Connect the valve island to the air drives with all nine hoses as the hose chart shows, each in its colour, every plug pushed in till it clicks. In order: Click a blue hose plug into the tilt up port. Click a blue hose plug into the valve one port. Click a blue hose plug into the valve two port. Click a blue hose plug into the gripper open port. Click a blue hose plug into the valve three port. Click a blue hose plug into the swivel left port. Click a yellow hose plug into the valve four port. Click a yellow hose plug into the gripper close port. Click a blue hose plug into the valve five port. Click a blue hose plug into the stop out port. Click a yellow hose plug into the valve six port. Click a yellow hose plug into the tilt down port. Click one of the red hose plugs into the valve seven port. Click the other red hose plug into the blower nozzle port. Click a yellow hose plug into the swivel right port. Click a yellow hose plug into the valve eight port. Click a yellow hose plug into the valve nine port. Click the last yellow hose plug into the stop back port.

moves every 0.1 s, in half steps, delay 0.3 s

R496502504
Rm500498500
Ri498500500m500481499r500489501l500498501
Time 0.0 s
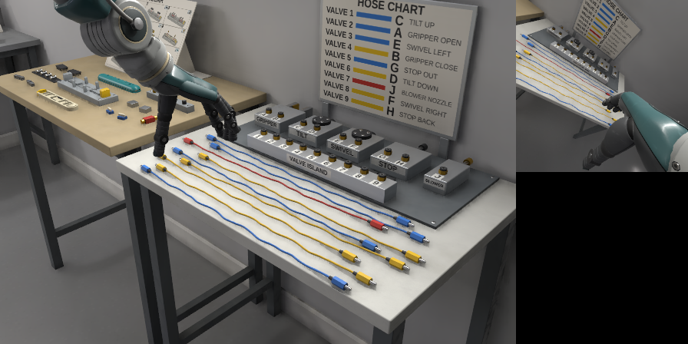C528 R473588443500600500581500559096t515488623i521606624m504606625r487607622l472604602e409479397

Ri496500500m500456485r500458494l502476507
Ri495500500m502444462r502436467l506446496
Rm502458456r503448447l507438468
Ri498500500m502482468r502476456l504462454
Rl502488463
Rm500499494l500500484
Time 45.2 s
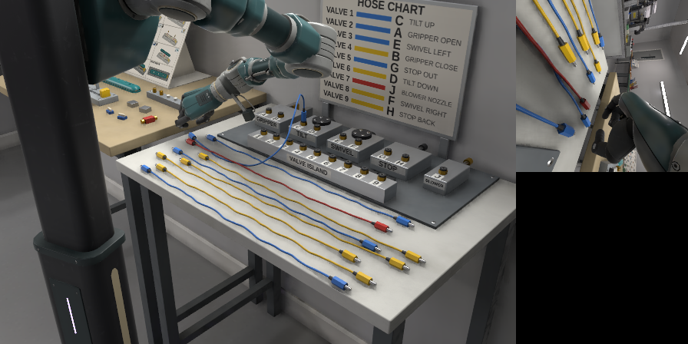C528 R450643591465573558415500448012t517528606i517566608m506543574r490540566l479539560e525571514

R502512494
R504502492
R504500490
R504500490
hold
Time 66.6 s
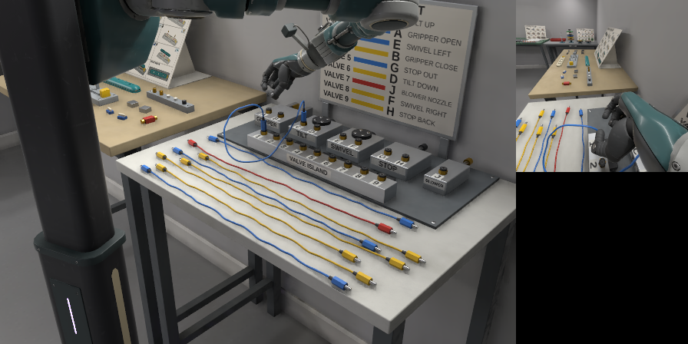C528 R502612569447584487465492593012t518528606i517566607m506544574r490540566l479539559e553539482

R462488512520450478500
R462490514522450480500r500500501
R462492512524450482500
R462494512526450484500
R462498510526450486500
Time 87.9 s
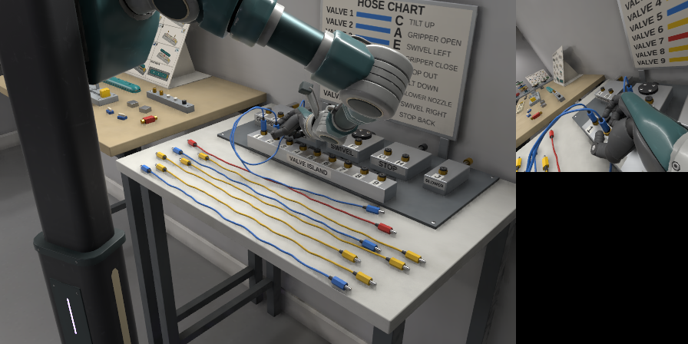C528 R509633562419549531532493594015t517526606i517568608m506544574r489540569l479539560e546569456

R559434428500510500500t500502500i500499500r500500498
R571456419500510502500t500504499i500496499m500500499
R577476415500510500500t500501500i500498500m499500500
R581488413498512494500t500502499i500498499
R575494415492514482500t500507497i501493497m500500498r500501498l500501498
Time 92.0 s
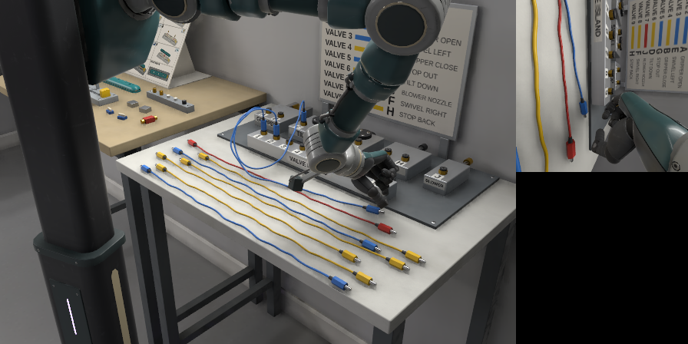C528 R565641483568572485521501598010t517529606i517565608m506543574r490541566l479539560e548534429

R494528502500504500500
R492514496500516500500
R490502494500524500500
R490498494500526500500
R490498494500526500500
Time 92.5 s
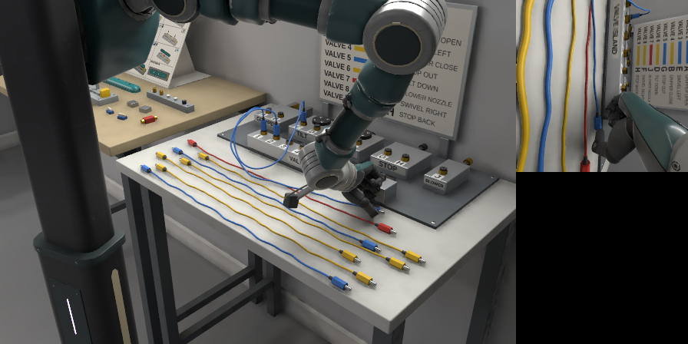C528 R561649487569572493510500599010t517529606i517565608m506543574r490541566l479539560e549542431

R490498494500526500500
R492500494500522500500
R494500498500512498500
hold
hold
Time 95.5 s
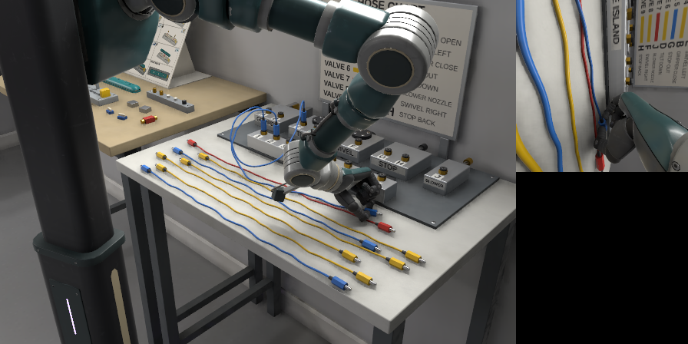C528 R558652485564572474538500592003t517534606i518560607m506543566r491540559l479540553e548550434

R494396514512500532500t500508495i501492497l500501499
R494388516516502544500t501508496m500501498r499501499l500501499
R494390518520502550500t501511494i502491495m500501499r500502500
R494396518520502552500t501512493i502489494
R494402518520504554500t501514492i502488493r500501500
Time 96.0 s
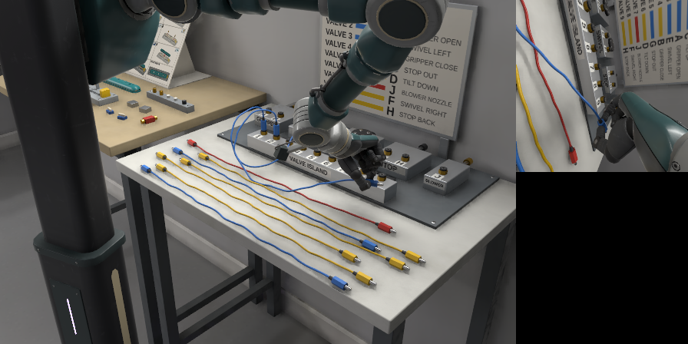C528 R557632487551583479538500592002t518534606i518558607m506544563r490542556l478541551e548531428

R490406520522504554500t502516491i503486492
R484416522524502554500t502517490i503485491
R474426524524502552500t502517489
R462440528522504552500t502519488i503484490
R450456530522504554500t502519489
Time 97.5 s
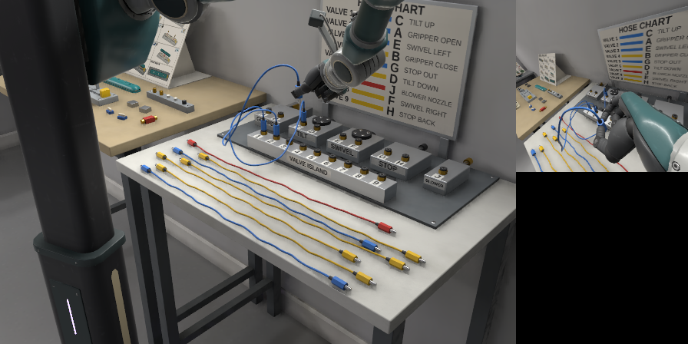C528 R519593513432565535547501588003t518535607i519558608m506545562r490543555l478542551e539504420

R503508618500506498500t502515491i503486492
R511508618500506498500t502517490i503485491
R513506618500506498500t502519488i504483489e517596576
R513506618500506498500e509594580
R513510616500508498500e503582586
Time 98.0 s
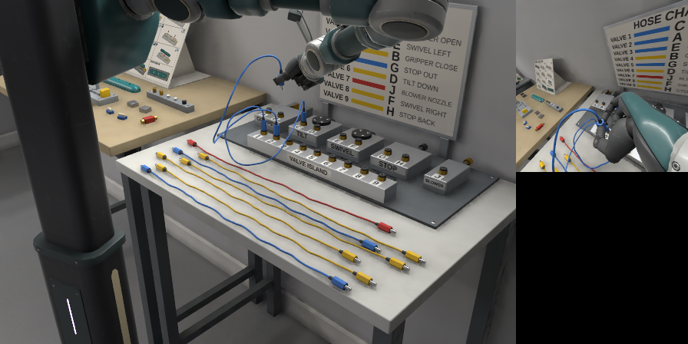C528 R511596542431561539550501586003t518534607i518558608m506545562r490543555l478542551e549531430

R513506618502508498500
R511516616
R509530612500506498500
R505548602500506498500
R499570586500506498500
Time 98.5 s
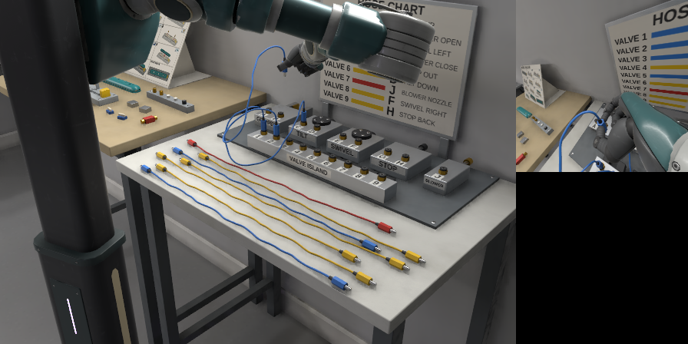C528 R514598577433561542554501584003t518534607i518558607m506545562r490543555l478542551e552555454

R495584566
R492590544
R492582528e474528540
R494564518e480520530
R496540512e486512522
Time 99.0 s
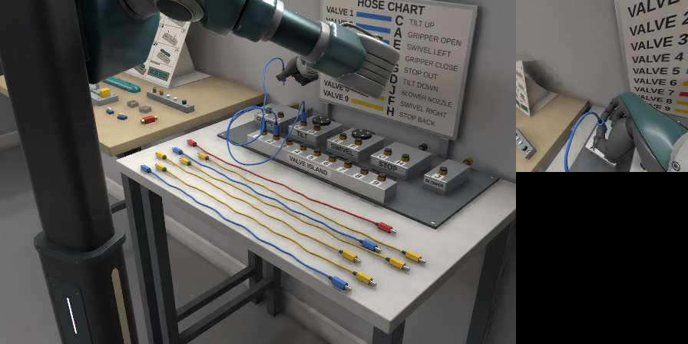C528 R514615600434561544556501583003t518534607i518558607m506545562r490543555l478542551e545569477

R498520504e494506510
Rt502515491i503486492e498502504
Rt501511494i502490495
Rt501509496i502492496
R496500498
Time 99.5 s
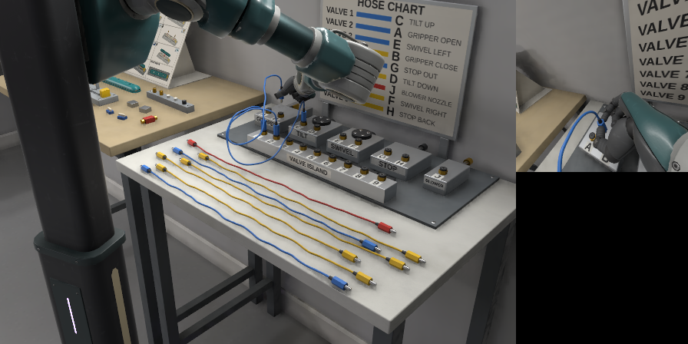C528 R513627605435561544557501582003t518534607i518558607m506545562r490543555l478542551e541574485

hold
hold
R494498496
hold
R496498498
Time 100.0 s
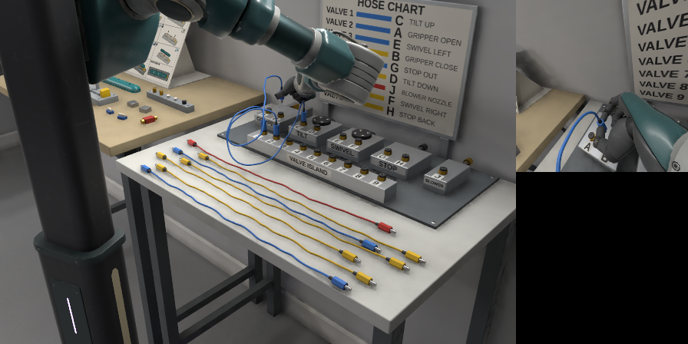C528 R513627604435561544557501582003t518535607i519558608m506545562r490543555l478542551e540574485

hold
hold
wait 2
R480502506
R464506514
R456512518500500498500
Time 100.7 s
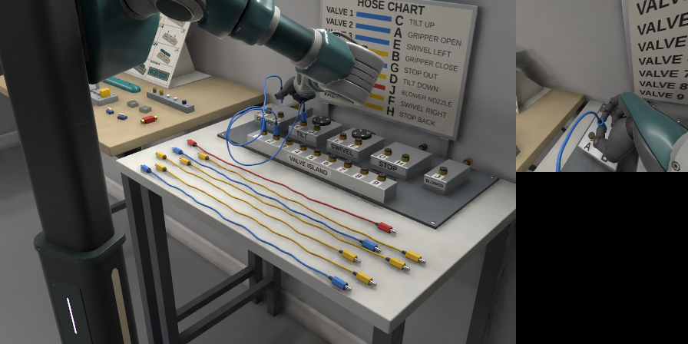C528 R513627604435561544557501582003t518535607i519558608m506545562r490543555l478542551e540574484

R458514516
R468516512
R480516508
hold
R494502500
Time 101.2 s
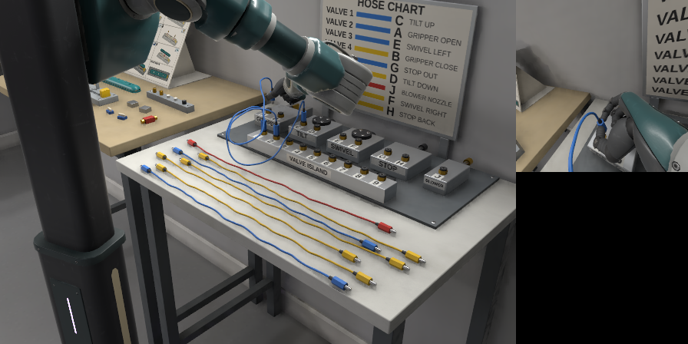C528 R506630608435562544557500582003t518535607i519558608m506545562r490543555l478542551e535580487

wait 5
R498498498
hold
hold
hold
hold
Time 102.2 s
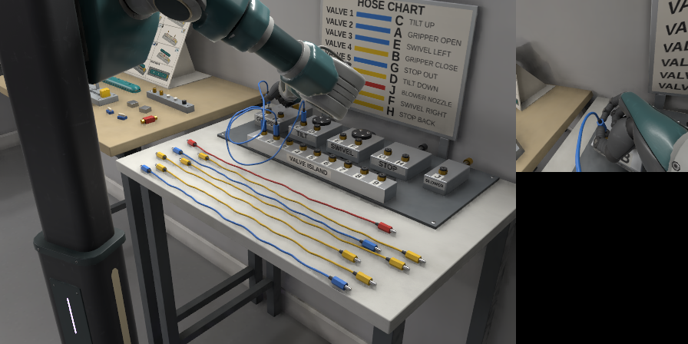C528 R504632609435562544557500582003t518535607i519558608m506545562r490543555l478542551e533582489

R496498496
R496502498
R496506500
R494506504
R496506502
R496508500
R496508498
R496508498
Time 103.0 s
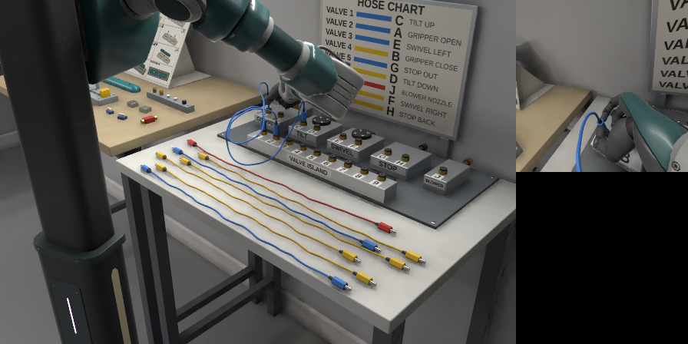C528 R504633610435562544557500582003t518535607i519558608m506545562r490543555l478542551e532582489

R496512498t502510495i501491495m500500501
R496514498t502512494i501489494
R494512498t502514492i502487492
R496498498t501516491i502486491
hold
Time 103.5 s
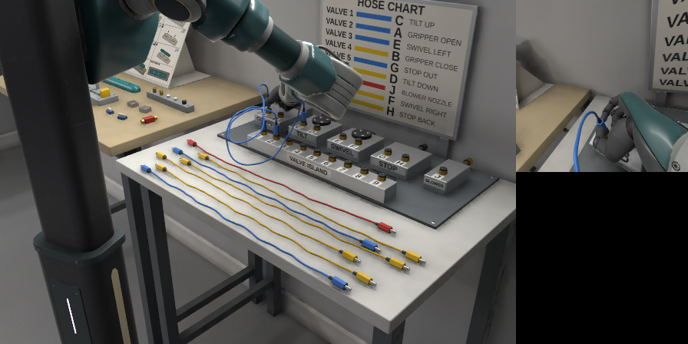C528 R504635610435562545557500582003t519534607i520558607m506545562r490543555l478542551e532582490

R494496498
hold
hold
hold
R492496496508500498500t501518490i503484490
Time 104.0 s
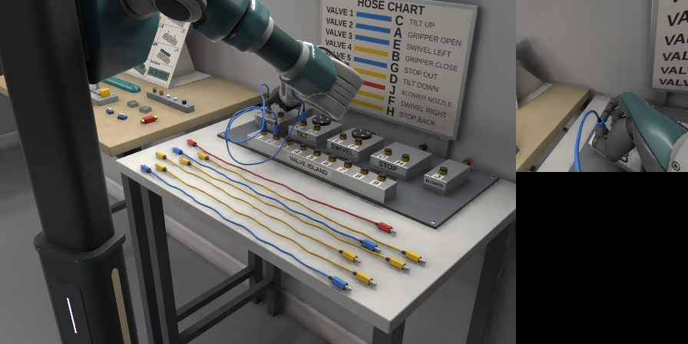C528 R504635610435562544557500582002t520535607i519558607m506545563r490543555l478542551e532583490

R492498496512500494500t501518489i503483489
R492504496
R494510496504500498500
R494514496
R494520494
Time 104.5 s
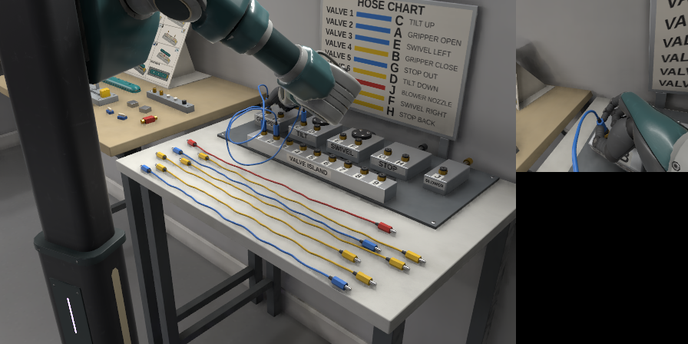C528 R504635610437561548557495582002t520535607i519558608m506545563r490543555l478542551e531585488

R492522492
R492524490
R494524492496500500500
R494524494
hold
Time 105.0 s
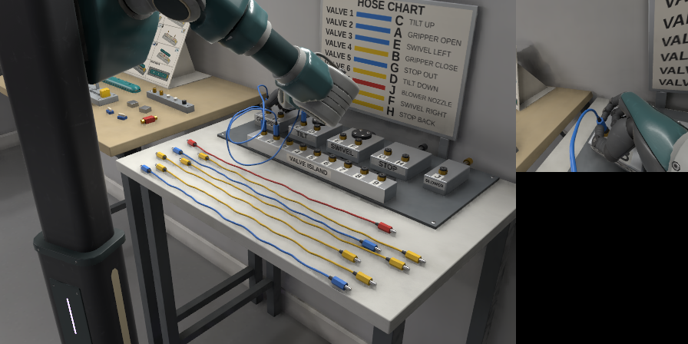C528 R504636609437560549557493582002t521535606i519559608m506545563r490543555l478542551e530585488

hold
Rt499517491i503482488
hold
hold
hold
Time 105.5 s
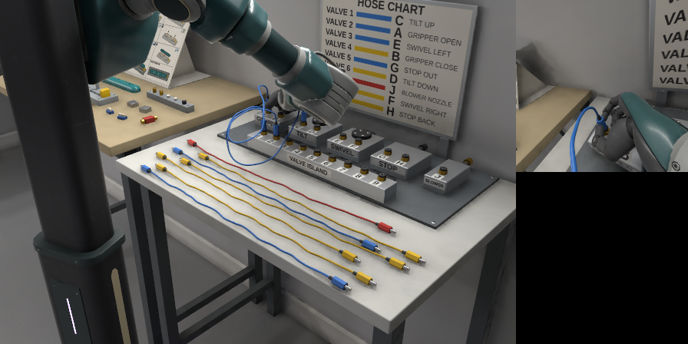C528 R504637610437561549557493582002t521536606i519559608m506545563r490543555l478542550e530585489

hold
R494516490
R496518490
R496518492
R494520494
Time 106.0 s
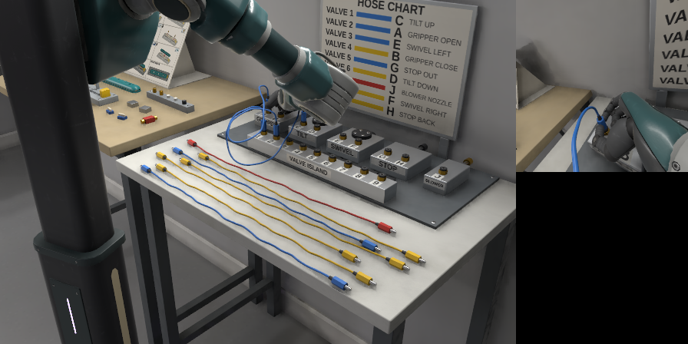C528 R504637610437561549557493582002t521536606i518559608m506545563r490543555l478542550e530585489

R492520494
R490520492
R490520490
R490520488
R492522488
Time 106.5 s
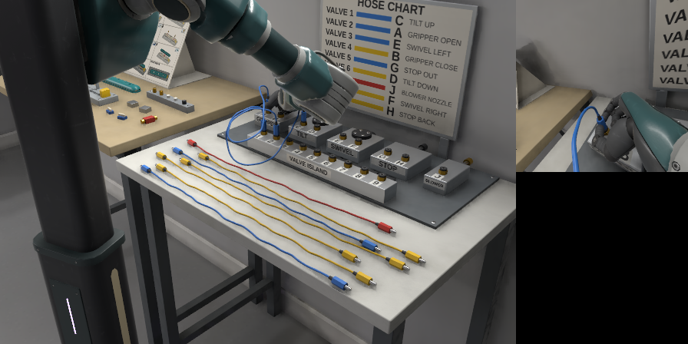C528 R504638610437561549557493582002t521535606i518559608m506545563r490543555l478542550e530585489

R494522490t498516491r500500501
hold
hold
R492524490
R490528490
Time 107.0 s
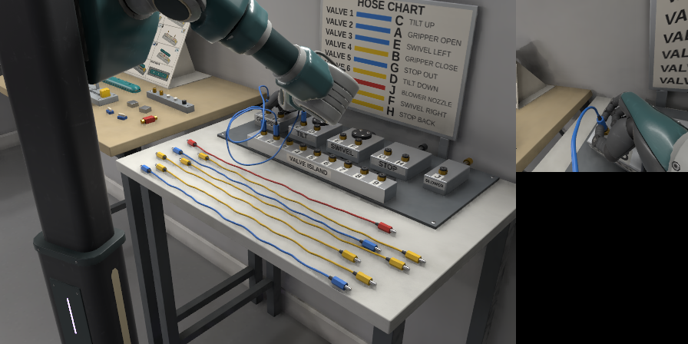C528 R504638610437561548556493582002t521535606i518559608m506545563r490543555l479542550e530585489

R492528490
R494528490t499518489i503483489
hold
R492526492
hold
hold
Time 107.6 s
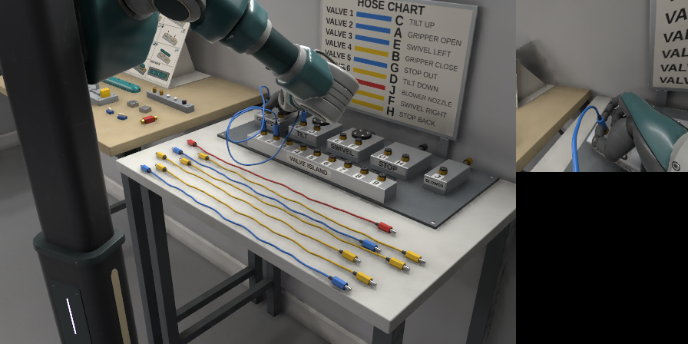C528 R504638610437561548556493582002t521535606i519559608m506545563r490543556l479542550e530585490

R490516492t499509495i500491495l500500501
R492508492t499500500i500499500l500500501
R492508492t500499500i500501500l500500501
R492508492t501498500i501502500l500499500
Rt500497500i500502500l500499500
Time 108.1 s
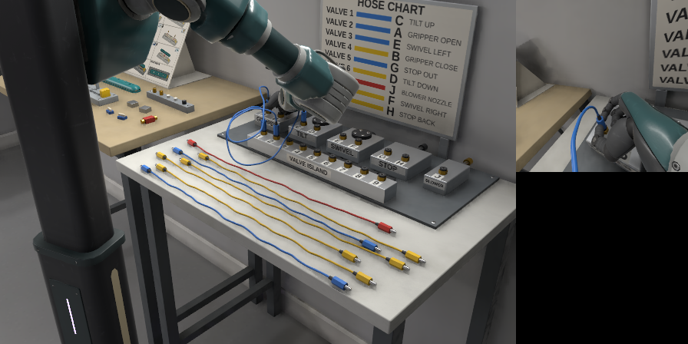C528 R504638609437562548556493582002t521535606i520559608m506545563r490543556l479542550e530585490

Rt500496501i500502500l500500499
Rt498494502i499506500m500499504r500498503l500500503
Rt497495501i498505500m500498507r500499505l501497505
Rt497497500m500498507r500497508l501497509
Rt498499499m500500506l501497510
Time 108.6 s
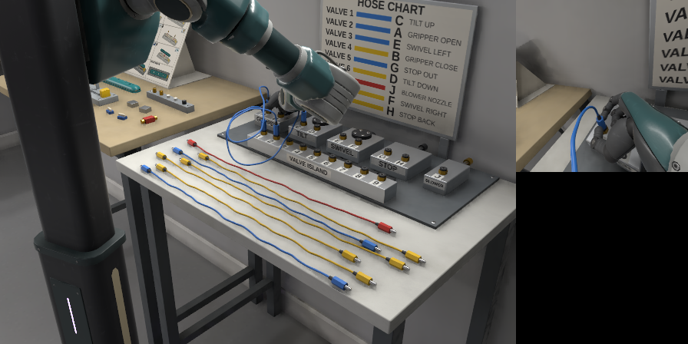C528 R504638609437561548556494582008t522531607i520562608m506545563r490543556l478543550e530585489

R494498494t498498499i499502500m500500505r499499506l500499509
R500478486r499499507l499499509
R508448474r499500505l499500507
R514422456500502500500r500501500l500500501
R513416434496502494500r500500498l500501497e533480428
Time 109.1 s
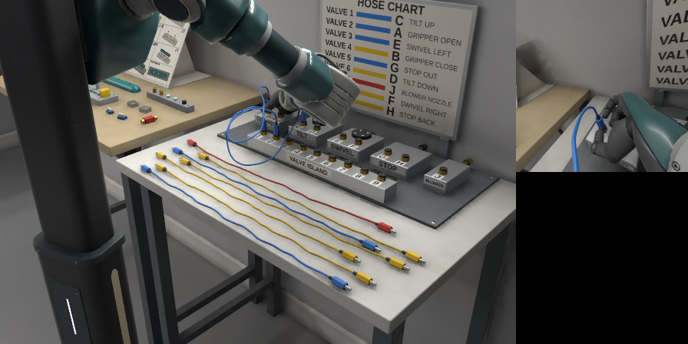C528 R504637608437562548557494582014t518527607i518567608m506543573r490540566l480539560e530585487

R509426412490502486500l500500496e535474420
R511446398486504480500t500501499i500498499r500500499l500500497e535468414
R511468388484504478500t501506498i501494497m500500499r500501498l500500497e533462412
R513484384482504476500t500502499i500498499m500501500r500500499l500500499e529454414
R513494382478506474500t501506498i501495498m500500498r500500498l501500498e527446420
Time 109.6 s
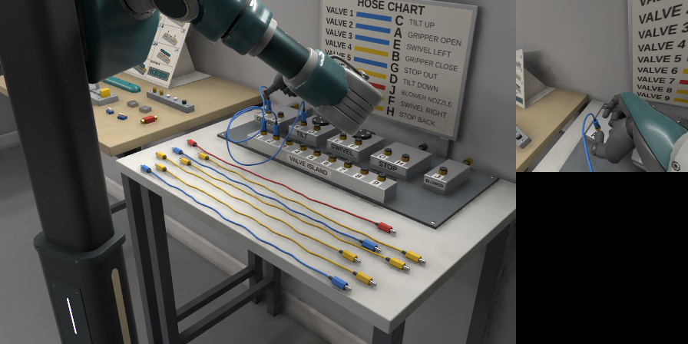C528 R508620595441566546558495581015t517526607i517568608m506543574r490540567l479539561e537582471

R517498384476506472500t500499501i500501501m500500501r500500501l501500501
R525498388474506468500t500501500i500498500m500500501r500501500l501500500
R541498394472506466500t500504499i501494499m500500498r500501498l500501498
R555500402468506464500t500499501i500501501m500500501r500500501l500500501
R567500409466506464500m500500501r500499501l500500501
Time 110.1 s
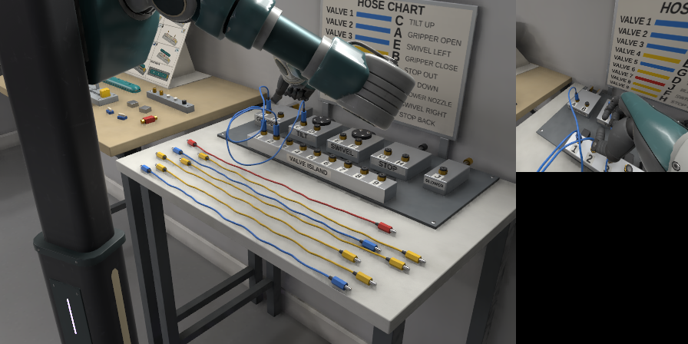C528 R513615564461585536561495579008t518531605i518563606m506543573r490540565l479539559e544570449

R573500413466508464500
R575500411468508466500
R571502407470506466500
R563502404470506468500
R555502400472506472500
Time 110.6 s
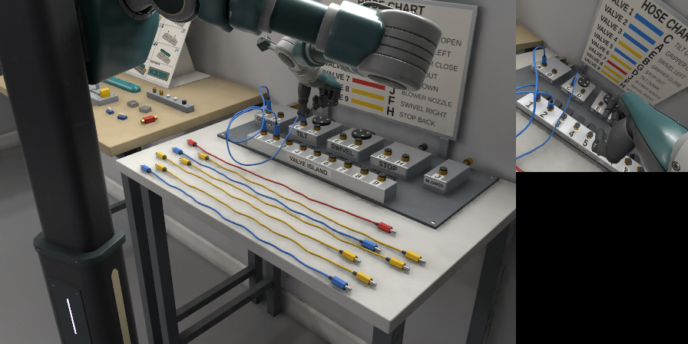C528 R531615535495600509565497576010t518529606i518565607m506543574r490540566l479539559e549552437

R549502396474504476500
R543502392478504478500
R535502390480504478500
R529502386480504480500
R525502384482504484500
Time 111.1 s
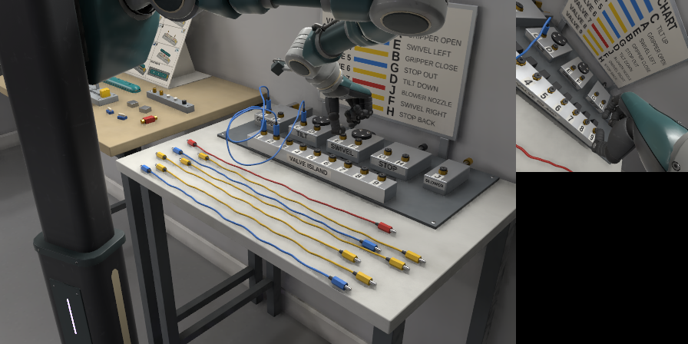C528 R548615507520597483568498574010t518529606i518565608m506543574r490540566l479539559e549530430

R521500384484504486500e482428500
R515500384486504486500e482444498
R509502382486504486500
R501502380486502488500
R495502382486502490500
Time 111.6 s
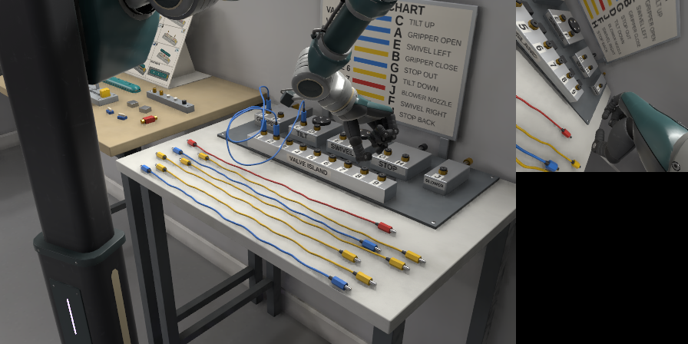C528 R557615475534588468570499571010t518529606i518565608m506543574r490540566l479539559e546507429

R487504382488504490500
R479506384488504490500
R463514390488502488500
R445524402486502488500
R429542429488504490500
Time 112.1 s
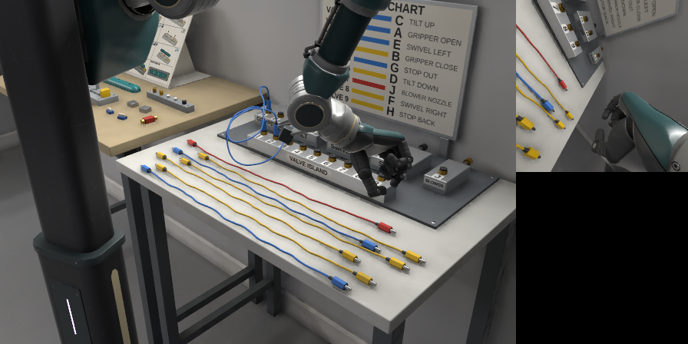C528 R556615443542580457572500570010t518529606i518565608m506543574r490540566l479539559e543499430

R420562463
R422574493
R436576513
R456568520
R470556518
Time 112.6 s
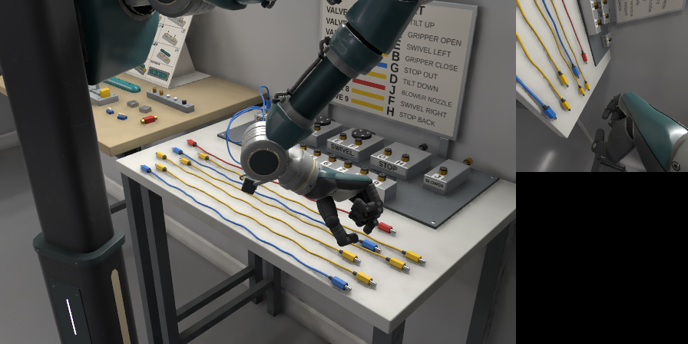C528 R540626424547573450573500569010t518529606i518565608m506543574r490540566l479539560e547521427

R482538512
hold
R498502502
hold
hold
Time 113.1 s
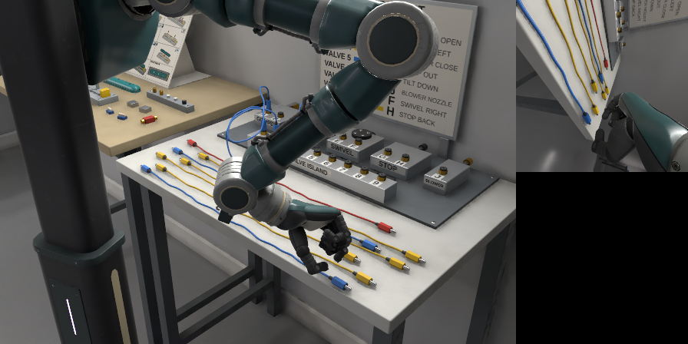C528 R531641427547572450573500568010t518529606i518565608m506543574r490540566l479539559e546545425

hold
hold
R498500502
hold
R500500502
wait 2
R508512504
R516526506498500498500
R518534508
R514536506
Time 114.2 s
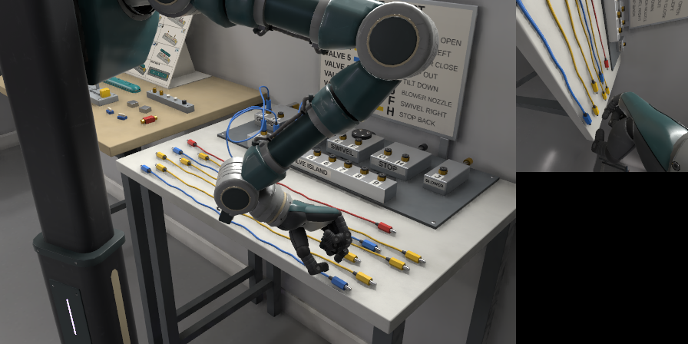C528 R531641427547572450573500568010t518529606i518565608m506543574r490540566l479539559e546545426

R506532504
R500522502
R498510502
hold
R498500500
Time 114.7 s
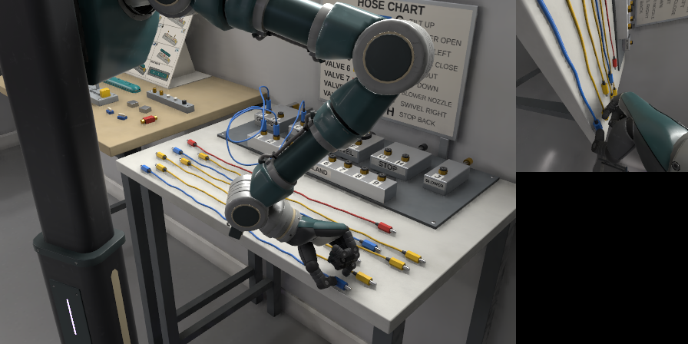C528 R535650428548572449573500568010t518529606i518565608m506543574r490540566l479539559e545550426

hold
R498500500
R498506500i499500500
R498510502
R498510502
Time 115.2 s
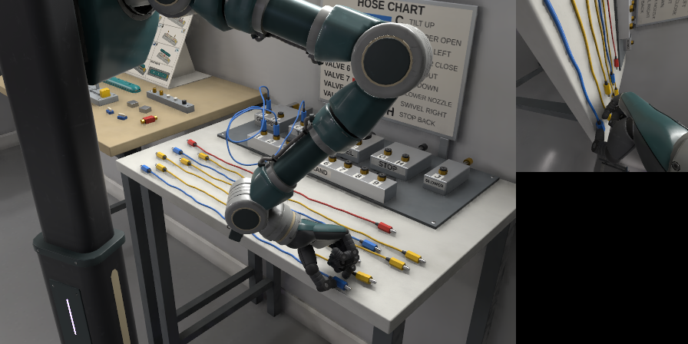C528 R535651428548572449573500568010t518529606i518565608m506543574r490540566l479539559e545551426

Rt500503500i500498500
R500506500t501505501i501496501
R500504500
Ri500496501
Ri501495500
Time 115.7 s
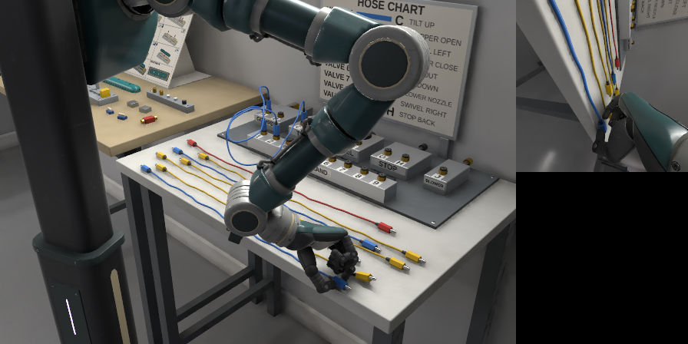C528 R535651428548572449573500568009t517530606i518565607m506543574r490540566l479539560e544552426

Rt501501500
Rt501501500i501495500
Rt501501499i501496499
Rt502509495i502490495m500500497r500500498l500500498
Rt502516491i503484491r500500497
